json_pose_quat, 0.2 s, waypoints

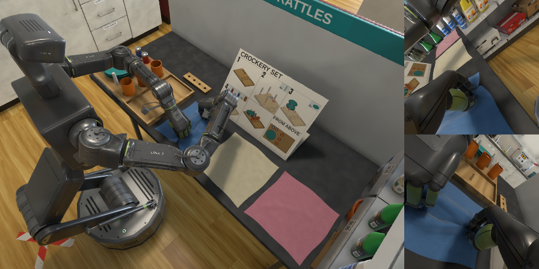R 516 -198 814, -1 1 -100, -5 100 1, 1, tips 16 40 122, 21 55 124, 4 57 124, -13 53 122, -28 55 109. L 357 -200 816, 0 0 -100, -6 100 0, 0, tips 15 -43 124, 21 -63 124, 4 -54 126, -13 -53 122, -28 -55 109. Base. Camera 21 -759 1753, 37 44 -82, 76 -65 0
{"right": {"position": [0.516, -0.198, 0.814], "rotation": [0.005, 0.024, -1.000, -0.003], "gripper": 0.001, "thumb": [0.016, 0.040, 0.122], "index": [0.021, 0.055, 0.124], "middle": [0.004, 0.057, 0.124], "ring": [-0.013, 0.053, 0.122], "little": [-0.028, 0.055, 0.109]}, "left": {"position": [0.357, -0.200, 0.816], "rotation": [0.001, 0.028, -1.000, 0.000], "gripper": 0.000, "thumb": [0.015, -0.043, 0.124], "index": [0.021, -0.063, 0.124], "middle": [0.004, -0.054, 0.126], "ring": [-0.013, -0.053, 0.122], "little": [-0.028, -0.055, 0.109]}, "base": [0.000, 0.000, 0.000]}

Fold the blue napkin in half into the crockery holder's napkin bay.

{"right": {"position": [0.515, -0.199, 0.814], "rotation": [0.006, 0.023, -1.000, -0.001], "gripper": 0.000, "thumb": [0.016, 0.042, 0.121], "index": [0.021, 0.052, 0.123], "middle": [0.004, 0.056, 0.124], "little": [-0.027, 0.056, 0.109]}, "left": {"rotation": [0.002, 0.029, -1.000, -0.002], "gripper": 0.001, "thumb": [0.016, -0.053, 0.120], "index": [0.021, -0.060, 0.123], "middle": [0.004, -0.049, 0.124]}}
